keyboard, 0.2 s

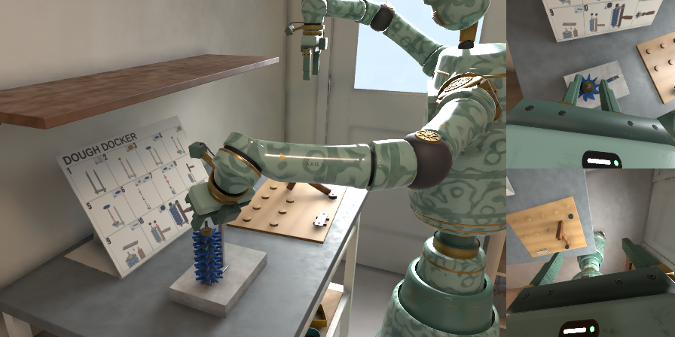R 189 190 1359, 0 100 0, 36 0 93, 110. L -94 379 703, -36 78 50, 82 1 57, 33. Base. Camera 552, 0 36 93, 100 1 0

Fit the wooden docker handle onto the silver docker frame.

L> d11 r19 w21 k4 e12 l2
